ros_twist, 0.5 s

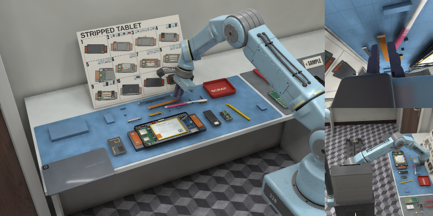R 228 -621 28, 31 2 -95, -4 100 1, 16. Base. Camera 740 480 877, -30 -74 -60, -92 39 -2

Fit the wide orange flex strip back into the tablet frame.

twist: {linear: {x: -0.001, y: 0.003, z: -0.013}, angular: {x: 0.00, y: 0.00, z: -0.02}}
gripper: {position: 0.016}
cmd_vel: {linear: {x: 0.000, y: 0.000}, angular: {z: 0.000}}
